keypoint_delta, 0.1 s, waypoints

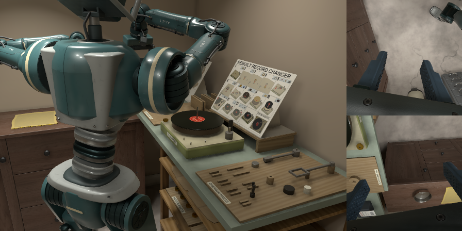R -150 216 1179, -14 96 24, -85 0 -53, 110. L -396 332 1232, 0 100 0, -4 0 -100, 50. Base. Camera 583, 0 35 94, 100 -1 0

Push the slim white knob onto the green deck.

R499500500501502499500500501 L499500501501501499500501500 B500492512
